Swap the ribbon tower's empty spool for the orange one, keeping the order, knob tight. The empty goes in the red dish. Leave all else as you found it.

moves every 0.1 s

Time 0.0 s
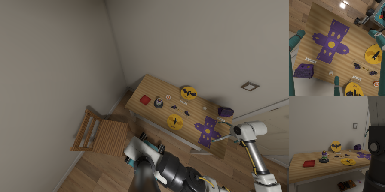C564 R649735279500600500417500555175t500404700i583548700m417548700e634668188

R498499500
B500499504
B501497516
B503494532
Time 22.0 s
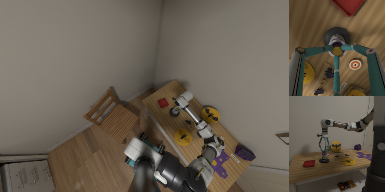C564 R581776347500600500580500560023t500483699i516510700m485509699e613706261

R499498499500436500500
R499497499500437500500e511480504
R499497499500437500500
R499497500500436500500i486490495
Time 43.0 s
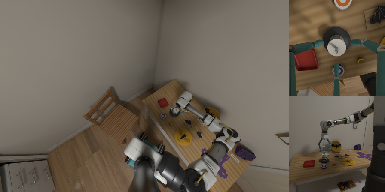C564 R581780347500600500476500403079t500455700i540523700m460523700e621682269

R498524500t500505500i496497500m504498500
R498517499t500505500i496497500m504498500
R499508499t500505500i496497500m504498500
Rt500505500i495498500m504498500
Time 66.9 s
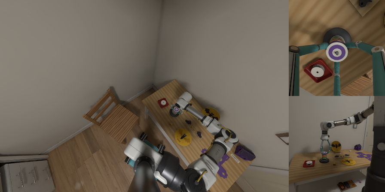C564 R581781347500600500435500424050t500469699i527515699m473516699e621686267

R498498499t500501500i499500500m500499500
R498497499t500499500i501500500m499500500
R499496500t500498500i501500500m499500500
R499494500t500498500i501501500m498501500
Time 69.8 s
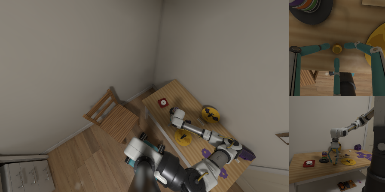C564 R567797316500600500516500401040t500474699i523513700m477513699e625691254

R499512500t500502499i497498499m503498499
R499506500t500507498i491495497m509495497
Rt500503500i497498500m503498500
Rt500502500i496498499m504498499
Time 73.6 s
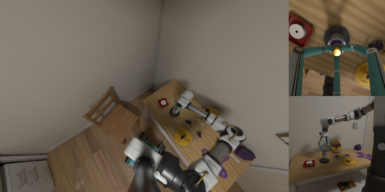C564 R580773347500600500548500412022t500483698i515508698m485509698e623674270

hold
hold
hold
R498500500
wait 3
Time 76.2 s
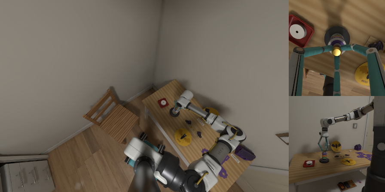C564 R580773347500600500548500412022t500482698i515508698m485509698e623674270

hold
R500497500m514492494
R500497498
R500498498
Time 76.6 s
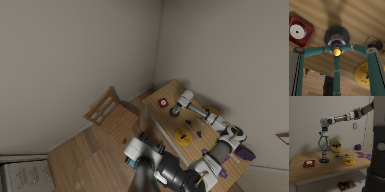C564 R580772347500600500548500412022t500482698i515508699m486509698e623674270

hold
R499500499
R499501500
R499501500
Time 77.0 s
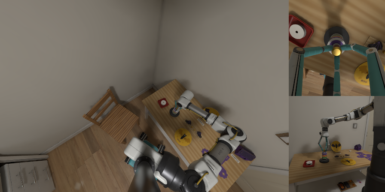C564 R581773347500600500548500412022t500482698i515508699m486509698e623674269

R499501500
Ri484492494m513491495
R498500499
R498501499
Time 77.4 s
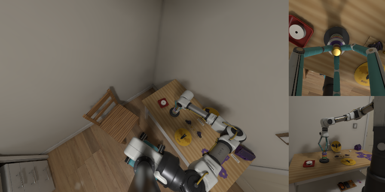C564 R581773347500600500548500412022t500482698i515508698m485508698e623674269

hold
R499501500
hold
R499501499
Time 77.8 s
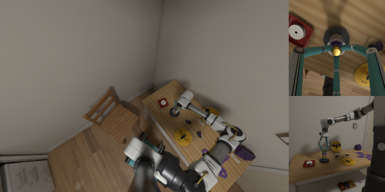C564 R581774347500600500548500412022t500482698i515508698m485508698e623674269

hold
R498500499
hold
R498501500
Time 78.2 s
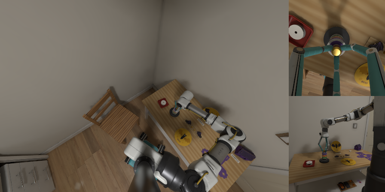C564 R581774347500600500548500412022t500482698i515508698m485508698e623674269

R499501500
hold
R499500499
R499500500i486492495m514493495
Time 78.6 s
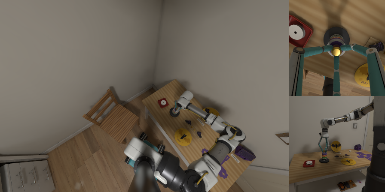C564 R581775347500600500548500412022t500482698i515508698m485508698e623675269

R498501500
hold
R499501499
R499500499
R499501499
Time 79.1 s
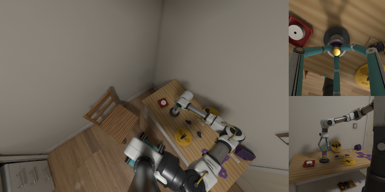C564 R581775347500600500548500412022t500482699i515508698m485508698e623675270

hold
R499502499
hold
R499501499
R499500499
hold
hold
R499499500
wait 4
R498499499500503500500
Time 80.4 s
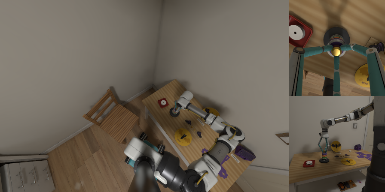C564 R581775347500600500548500412022t500482699i515508698m485508698e623675270

R497499498500508500500
R496499498500520500500t500511496m513492495
R496499499500534500500
R496499499500549500500
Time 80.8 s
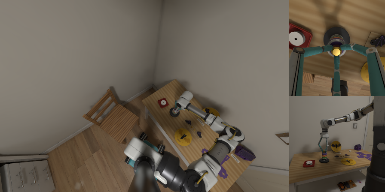C564 R580775347500600500528500404022t500482698i516507698m486508698e622677269

R497499499500559500500m511491496
R497499500500564500500
R497499500500566500500e498511497
R497499501500567500500
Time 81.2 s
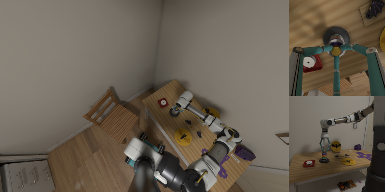C564 R580776347500600500454500411022t500481698i515507698m485507698e622681268

R497499501500567500500
R498499501500567500500
R498499501500567500500
R499499501500567499500e497513497
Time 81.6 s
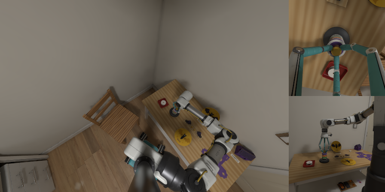C564 R580776347500600500403500475022t500481698i515507698m485507698e621686267

R499499501500567499500
R499499501500567500500
R500499501500567500500
R500499500500567500500
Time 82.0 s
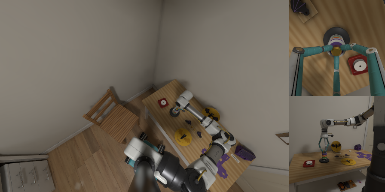C564 R580776348500600500416500555022t500482698i515508698m485508698e619691266

R500499500500567499500e496514495
R500499499500567499500
R500499499500567499500
R500499499500567500500
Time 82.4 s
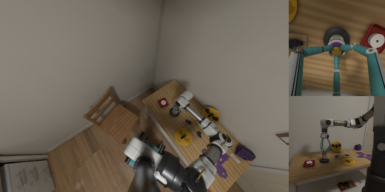C564 R581775348500600500484500599022t500482698i515508698m485508698e617697264

R500499498500567500500e494516494
R500499498500567500500
R500499497500566500500
R499499497500566500500
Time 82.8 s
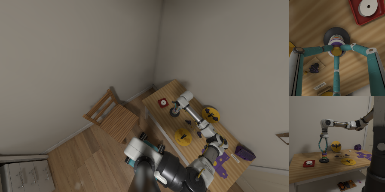C564 R581775347499600500563500578022t500482698i515508698m485508698e615703261

R499499497500567500500
R498499497499567500500e488518496
R498499497499565500500
R498499498499557500500
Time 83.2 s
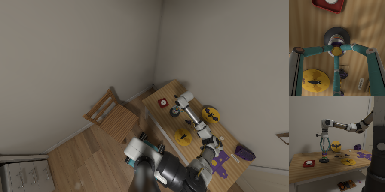C564 R581776347499600500600501507022t500482698i516508699m486508698e610711260

R497499498500546499500
R497499498500529499500
hold
hold
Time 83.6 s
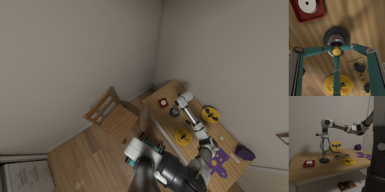C564 R581776347500600500593500464022t500482698i516507698m486508698e607715259

hold
hold
R497499500500498501500t500506499i492496498m505495498
R497498501500494501500t500501500i500500501m500500501
R497497501500479500500t500499500i501500500m499500500
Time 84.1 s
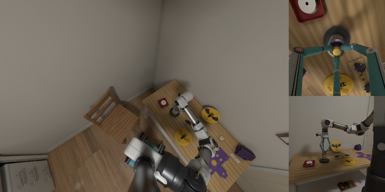C564 R581776347500600500594500465024t500481699i516508699m485509699e607715259

R497497500500462500500t500498500i501500500m499500500e512485504
R497498500500448500500t500498499i502500499m499501499
R498498500500440500500t500499500
R498499499500437500500
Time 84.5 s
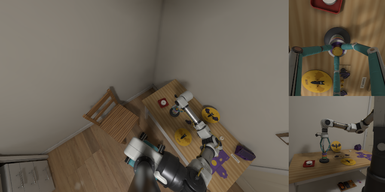C564 R580775347500600500598500521029t500479698i519509699m483510699e611709261

R499498499500436500500t500501500e514478503
R499499499500436500500
R499498500500436500500
R498499500500436500500
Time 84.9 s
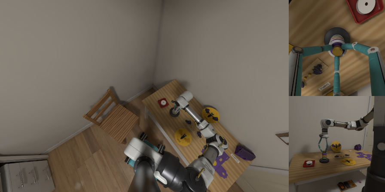C564 R580775347500600500553500585029t500480698i519509699m482510698e615702262

R499499500500436500500
R499499500499436500500e509481505
R499499499499436500500m502499500
R499498500500436500500
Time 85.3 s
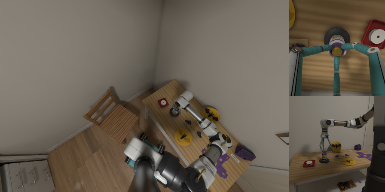C564 R581775347500600500476501597029t500480698i519509699m482510699e618696264

R499499500500436500500
R499499499500436500500
R499499499500436500500m502500499e505483505
R499498500500436500500m503500499
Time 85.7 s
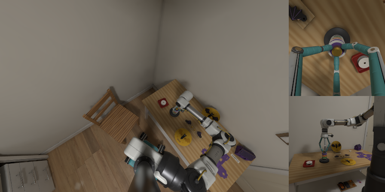C564 R581775347500600500414500550028t500480698i519509699m482509699e620691265

R498498500500436500500
R498499499500436500500
R499499500500436500500
R499499500500436500500
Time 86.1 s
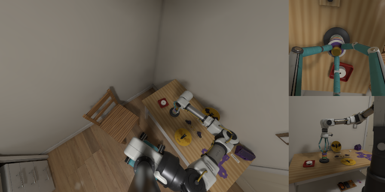C564 R580775347500600500404500473028t500480698i519509699m483510698e621686267

R499499500500436500500e503485504
R499499499500436500500
R499498500500436500500
R499499500500436500500
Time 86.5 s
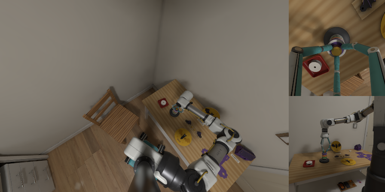C564 R581775347500600500452500412028t500480698i519509699m483510698e622681268

R498499500501437500500
R498499499501444500500e502488503
R499498500501454500500
R499498500500471499500m499500500
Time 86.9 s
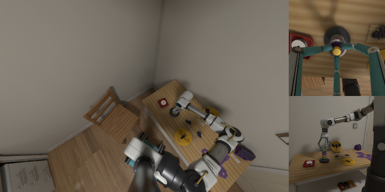C564 R580775347500600501521501402027t500480698i519509699m484509698e623676269

Rm499500500
Rm501500500
Rm501500500
hold
Rt500499501i499501501m500500501
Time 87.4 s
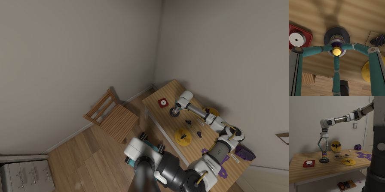C564 R581775347500600500532500405028t500480698i519509699m483509698e622676270

R498499499500502500500t500501501i497500501m502499501
R498499499500505500500t500502501i496499501m503499501
R498499499500512500500t500503500i496498500m504498500
R499499500500520500500t500504501i499500500m500501500
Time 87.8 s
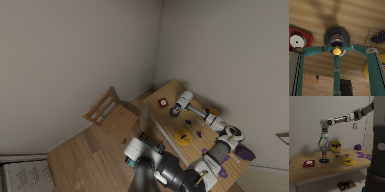C564 R580775347500600500523500403025t500481699i517509700m484509700e622676270

R499500500500535500500t500503499i494498498m505497498
R499499499500549500500t500507497i488494496m510493496
R499499499500559500500t500510496i484492494m514490495
R499499499500563500500m514492495
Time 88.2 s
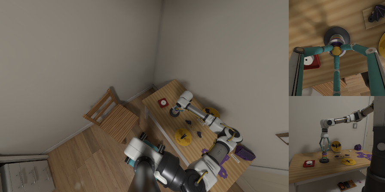C564 R580775347500600500463500407022t500482699i516508699m485508699e622680268

R499498499500564500500e499510496
R499498499500564500500i486494495
R499498499500563499500
R499498499500563499500
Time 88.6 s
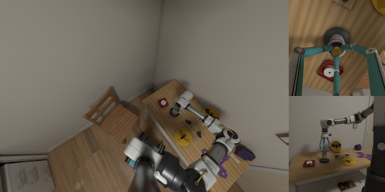C564 R580776347500600500408500461022t500482699i515508699m485508699e621684267

R499498498500563500500
R499498498500564500500e498512496
R499498498500564500500
R498498498499564500500
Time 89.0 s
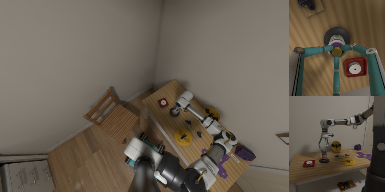C564 R581775347500600500408500538022t500482699i515509699m484508699e620689265

R498498499500563500500i488492495m515493495
R498498498500563500500
R497498498500563500500e495514496
R497498499500564500500
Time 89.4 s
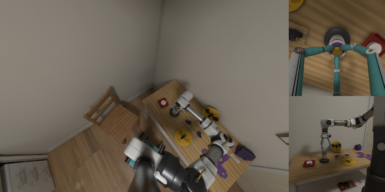C564 R581775347500600500462500593022t500483698i515509699m485509699e619695263

R497498499500564500500
R497498499500563500500
R497498499500563500500e493515496
R497498500500563500500
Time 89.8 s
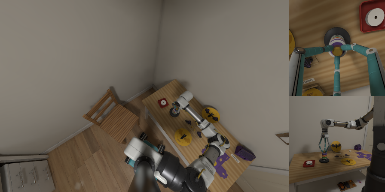C564 R580776347500600500539500592022t500483698i516509699m485510699e616701262

R497498500500563500500
R497498500500563500500t500507498i485492495m514490495
R497498500500564500500e490518496
R497498500500564500500
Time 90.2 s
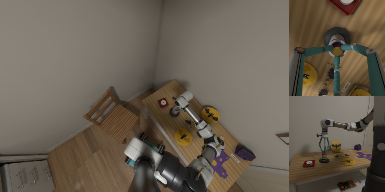C564 R580775347500600500593501536022t500483699i516509699m485509699e612707261

R497498500500564500500
R498498500500562500500
R498498500500555500500
R498498500501545499500e489512497
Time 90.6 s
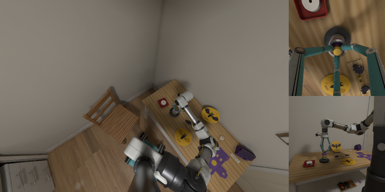C564 R580775347499600500593501464022t500483699i516508699m486508699e607714260

R498498500501528499500
hold
R498498500500504500500
hold
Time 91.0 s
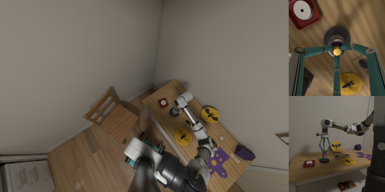C564 R580776347500600500585500448022t500483699i516508699m486508699e605716260

hold
R498498500500498500500t500506498i488495496m510494496
R498498500500494500500t500502499i496498499m503498499
R498498500500480500500t500499500i501500500m499500500
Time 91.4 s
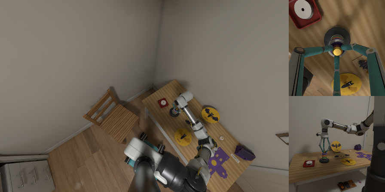C564 R580776347499600500588500452024t500482699i516510700m485509699e605716260

R498498499500463500500t500499500i501500500m499500500
R498498499500447500500t500498500i502500500m499501500
R498499499500439500500t500497500i502500500m499501500e518479502
R499499500500435500500t500497500i503500499m498502499
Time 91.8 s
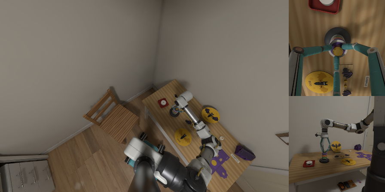C564 R580775347500600500599500515029t500479699i519510700m482510700e610711261

R499499499500434500500
R499499499500434500500i501501500m499501500
R499499499500434500500
R499499499500434500500t500499500m498501500e512479504
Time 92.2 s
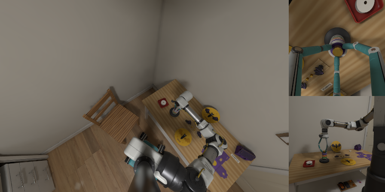C564 R580775347500600500556500583033t500478699i521511699m481511699e614704262

R499498500500434501500m498501500
R500498500500434500500t500499501i500501500
R500499499500434500500t500499501
R499499499500434500500
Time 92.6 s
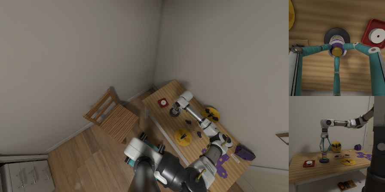C564 R580775347500600500477500597035t500476700i521512700m479512699e618697263

R499499500500434500500
R499499500500433500500e506481506
R499499500500433500500
R499498500500434500500
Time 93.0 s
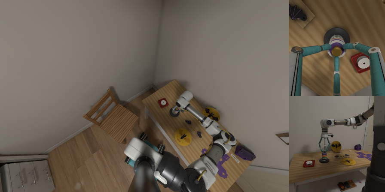C564 R580775347500600500413500549035t500476700i521512700m479512699e620691265

R499499499500434500500
R499499499500434499500
R499499500500434499500
R498499500500434500500e503484505
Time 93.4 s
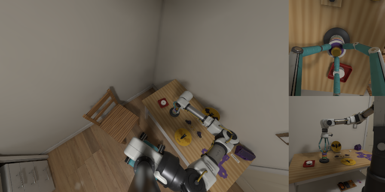C564 R581776347501600500405501469035t500476700i521512700m479512699e621686266

R498498501500433500500
R499498500500433500500
R499499500500434500500
R499499500500434500500
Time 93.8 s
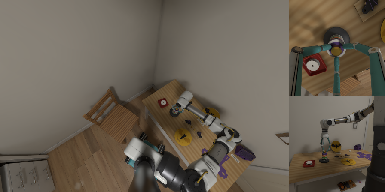C564 R581775347500600500459500409035t500476700i521512700m479512699e622681268

R498499500500435500500
R498499499500443500500e502487503
R498498500500454500500
R499499500500471500500
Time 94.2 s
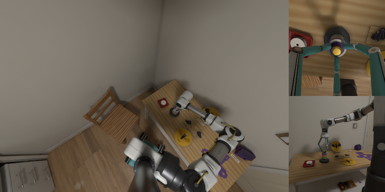C564 R580775347500600500524500403035t500476700i521512700m479512699e622676270

R498499500
hold
hold
hold
R499499500500502500500t500505500i496497500m504498500
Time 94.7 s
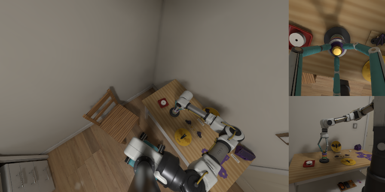C564 R580775347500600500531500405035t500477700i521512700m479512699e622676270

R499499500500505500500
R499499500500512500500t500505500i496498500
R499499500500520500500t500505500i495498500m503498501
R499499499500535499500t500501500i499500500m503498501
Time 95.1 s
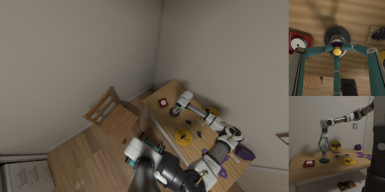C564 R580775347499600500514500401025t500482700i517510700m483509700e622677270

R499499499500550499500m504498500
R499499499500559500500t500505498i495497498m504498498
R499499499500563500500t500510497i489494496m508495496
R499499499500563500500t500514496i484492495m512492495e499510496
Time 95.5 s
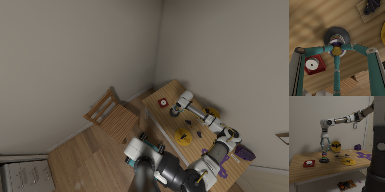C564 R580776347500600500445500417023t500482700i516509699m485509699e622681268

R499499499500563499500m513492495
R499498499500563499500
R498498499500564500500i486492495
R498498499500564500500m514492495
